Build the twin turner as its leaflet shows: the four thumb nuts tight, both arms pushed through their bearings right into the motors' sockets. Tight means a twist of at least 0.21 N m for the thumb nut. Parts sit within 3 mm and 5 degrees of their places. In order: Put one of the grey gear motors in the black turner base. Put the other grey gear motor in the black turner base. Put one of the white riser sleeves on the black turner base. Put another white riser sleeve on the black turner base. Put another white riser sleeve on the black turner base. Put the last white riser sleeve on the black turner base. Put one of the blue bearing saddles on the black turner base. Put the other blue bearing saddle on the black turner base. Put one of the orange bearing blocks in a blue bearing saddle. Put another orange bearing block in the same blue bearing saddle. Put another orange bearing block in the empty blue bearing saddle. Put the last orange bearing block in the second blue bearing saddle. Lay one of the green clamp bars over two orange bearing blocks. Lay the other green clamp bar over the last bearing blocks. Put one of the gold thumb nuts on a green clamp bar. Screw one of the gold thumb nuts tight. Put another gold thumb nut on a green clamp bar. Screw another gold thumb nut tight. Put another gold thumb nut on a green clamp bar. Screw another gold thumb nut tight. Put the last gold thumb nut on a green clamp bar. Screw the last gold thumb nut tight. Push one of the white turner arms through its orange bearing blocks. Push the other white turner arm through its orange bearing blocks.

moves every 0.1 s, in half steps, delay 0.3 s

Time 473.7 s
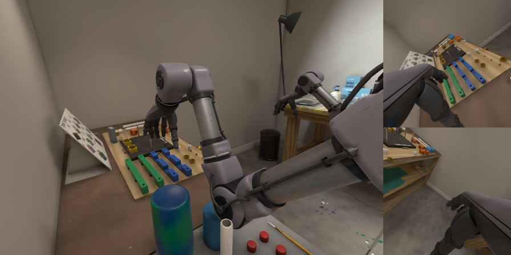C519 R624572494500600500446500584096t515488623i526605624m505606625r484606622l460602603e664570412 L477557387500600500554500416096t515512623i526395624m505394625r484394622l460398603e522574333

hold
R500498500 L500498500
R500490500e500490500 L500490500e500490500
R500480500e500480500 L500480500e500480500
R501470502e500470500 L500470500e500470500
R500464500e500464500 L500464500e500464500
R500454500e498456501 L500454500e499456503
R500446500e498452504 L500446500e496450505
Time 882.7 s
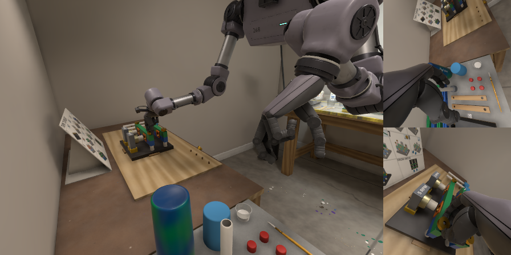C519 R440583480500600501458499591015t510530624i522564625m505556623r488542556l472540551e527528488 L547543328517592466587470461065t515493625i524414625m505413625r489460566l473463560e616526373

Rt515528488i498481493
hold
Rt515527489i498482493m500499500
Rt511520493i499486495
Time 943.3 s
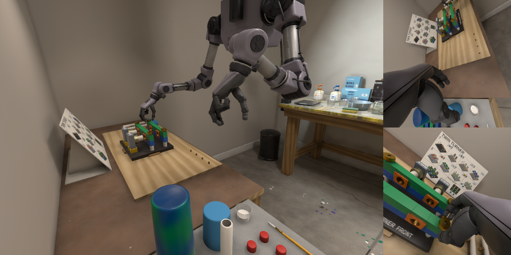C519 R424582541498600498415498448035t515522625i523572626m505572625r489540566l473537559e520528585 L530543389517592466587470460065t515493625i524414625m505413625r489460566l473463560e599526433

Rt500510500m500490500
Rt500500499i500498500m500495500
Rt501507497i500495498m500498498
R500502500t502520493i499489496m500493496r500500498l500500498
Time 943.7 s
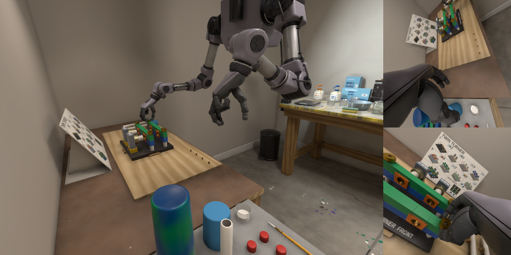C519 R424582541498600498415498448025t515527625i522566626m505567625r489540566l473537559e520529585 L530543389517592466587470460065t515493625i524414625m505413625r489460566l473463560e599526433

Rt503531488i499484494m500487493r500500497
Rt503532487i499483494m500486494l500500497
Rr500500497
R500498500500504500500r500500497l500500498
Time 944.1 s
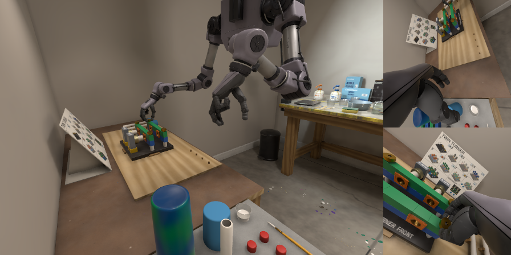C519 R424582540499600498415498448022t515528624i522564625m505565625r489540565l473537559e520529585 L530543389517592466587470460065t515493625i524414625m505413625r489460566l473463560e599526433

R498498501499524498500l500500498
R498498501499546498500r500500497l500500498
R498498501500556500500
R498500501500556500500t505531488m500485494r500501497l500501498
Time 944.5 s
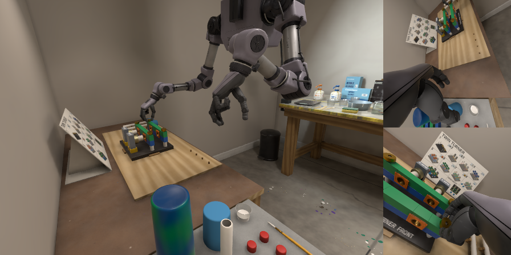C519 R424582540499600498415498448020t515529624i522564625m505565625r489540562l473537556e520529585 L530543389517592466587470460065t515493625i524414625m505413625r489460566l473463560e599526433

R498500501500558500500
R498500501502558499500
R499500503502558499500t506531488r500501499l500501499
R499500503500558500500
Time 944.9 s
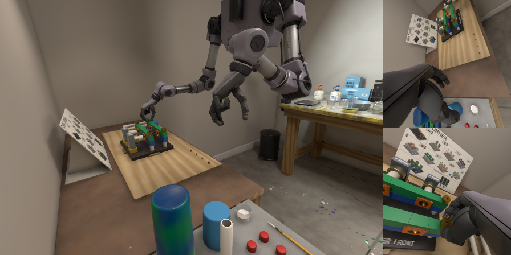C519 R424582540499600498402498482020t513529624i522563625m505565625r488541558l473538553e524531577 L530543389517592466587470460065t515493625i524414625m505413625r489460566l473463560e599526433

R499500503499558498500
R501500504501558497500t508531487r500501499l500501499
R502500503501558497500
R502500503502556499500
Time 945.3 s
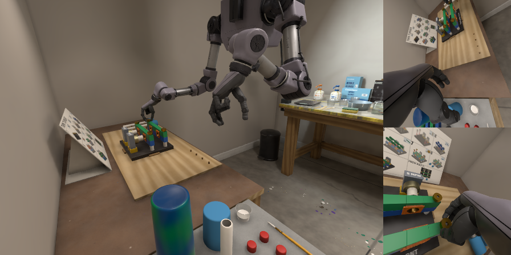C519 R424582540498600498403499524020t512529624i522563625m505565625r488542556l473539552e524532567 L530543389517592466587470460065t515493625i524414625m505413625r489460566l473463560e599526433

R502500503502552499500
R503500505501542497500
R503500505501524497500t510531488i499485495m500483493
hold
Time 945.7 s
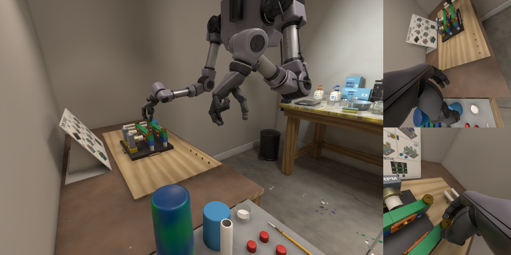C519 R423582540498600498420500561020t512529624i522563625m505566625r488543556l472540551e520531557 L529543389517592466587470460065t515493625i524414625m505413625r489460566l473463560e599526433

R505500504500504500500
Rt511531487m500483492
hold
R505500504501502497500
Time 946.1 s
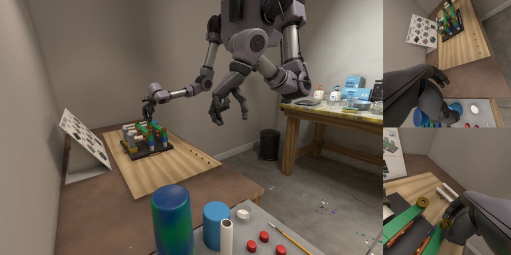C519 R423582540498600498433500575020t511529624i522563625m505566625r488543556l472540551e517530553 L529543389517592466587470460065t515493625i524414625m505413625r489460566l473463560e599526433

R505500504501510497500
R503500505499516498500t511531487
R505500504499518498500
R506500505501516497500
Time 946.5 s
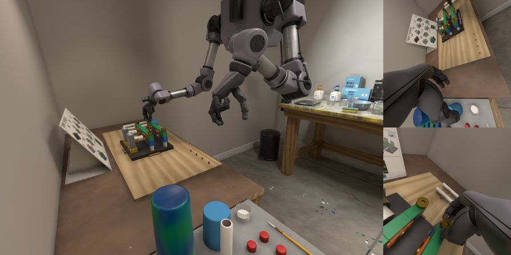C519 R423582540498600498434500575020t513529624i522563625m505566625r488543556l472540551e517530553 L529543389517592466587470460065t515493625i524414625m505413625r489460566l473463560e599526433

R505500504501512497500
hold
hold
R505500504500510500500
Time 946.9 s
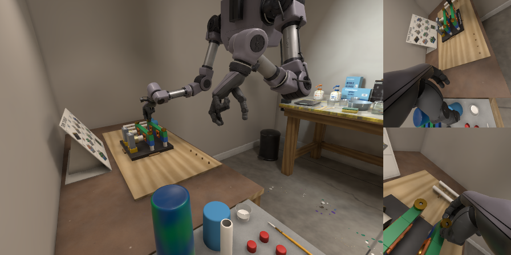C519 R423582540498600498442500581020t514529624i522563625m505566625r488543556l472540551e515529551 L529543389517592466587470460065t515493625i524414625m505413625r489460566l473463560e599526433

R505500504500516500500
R505500504501518497500
R505500504501518497500
Rt511531487
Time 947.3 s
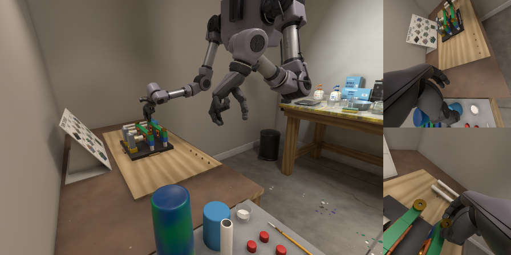C519 R423582540498600498445500583020t514529624i522563625m505566625r488543556l472540551e514529551 L530543389517592466587470460065t515493625i524414625m505413625r489460566l473463560e599526433

hold
R508502504t501525490i499485494m500481491
Rt498523491
R508502504501502497500
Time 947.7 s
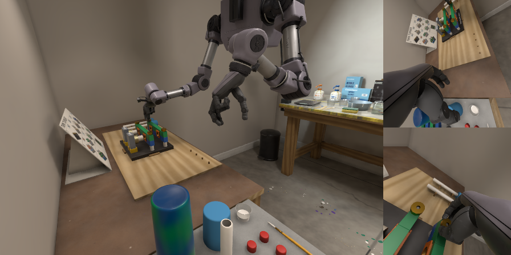C519 R423582540498600498453500588015t522534623i522562625m505567625r488543556l472540551e512528549 L529543389517592466587470460065t515493625i524414625m505413625r489460566l473463560e599526433

R508502504501510497500t497523490i499486495
R509502503499516498500
R509502503499516498500t496524490i499487495
R511502505501514497500
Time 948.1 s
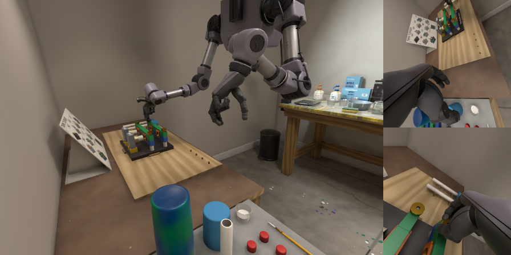C519 R423582540498600498454500589014t523534623i522561625m505566625r488543556l472540551e512528549 L529543389517592466587470460065t515493625i524414625m505413625r489460566l473463560e599526433

R511502505501510497500
hold
Rt497525490
hold
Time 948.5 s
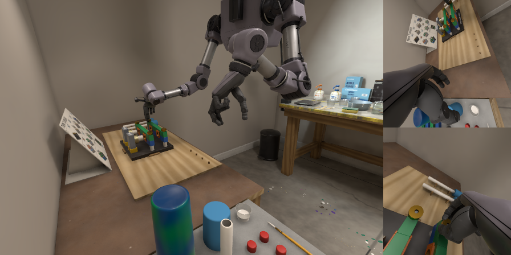C519 R422582540497600498463501593015t520533623i522560625m505567625r488543556l472540551e510527547 L529543389517592466587470460065t515493625i524414625m505413625r489460566l473463560e599526433

Rt498519493i499491497m500485494
Rt499507498i500497499m500495498
Rt501500500i500501500m500501500
hold
Rt499500500i500500499m500501500
Rt498501499i500499499
Rt498499499i500501499m500503500
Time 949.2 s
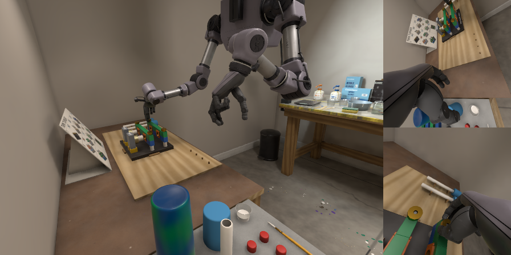C519 R423582540497600498466501594019t521531624i522563625m505567625r488543556l472540551e509526547 L529543389517592466587470460065t515493625i524414625m505413625r489460566l473463560e599526433

Rt497494499i501506500m500506500r500499503l500499502
Rt494492500i501509500m500506500r500499505l501498505
Rt494492500m500503500r500499505l501498506
R499500498499492498500t497496501i500503501r500499506l500499505
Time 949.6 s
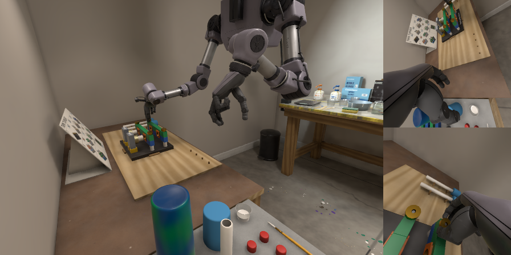C519 R424582541498600499466501594023t521528624i522565625m505569625r488543556l472540551e510527547 L530543389517592466587470460065t515493625i524414625m505413625r489460566l473463560e600526433

R499500498500456500500t499500501m500498500r500499505l500500503
R500500500501418502500i500499500r500499504l500500502
R504502502501398502500
R500500500501398502500l500500501
